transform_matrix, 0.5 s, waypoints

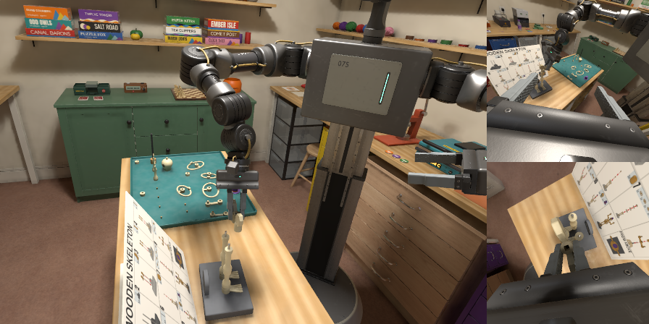R 596 -191 238, 36 23 -91, 53 -85 0, 20. L 526 183 467, -13 -95 -28, -99 13 0, 110. Base. Camera 1179 77 726, -81 -36 -45, -44 89 8
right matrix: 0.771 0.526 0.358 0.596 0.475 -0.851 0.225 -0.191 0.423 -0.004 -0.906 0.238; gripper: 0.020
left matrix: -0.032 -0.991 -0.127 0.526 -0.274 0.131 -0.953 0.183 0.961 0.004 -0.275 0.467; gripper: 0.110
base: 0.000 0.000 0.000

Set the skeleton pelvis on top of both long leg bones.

right matrix: 0.778 0.515 0.360 0.638 0.468 -0.857 0.213 -0.190 0.418 0.003 -0.908 0.233; gripper: 0.010
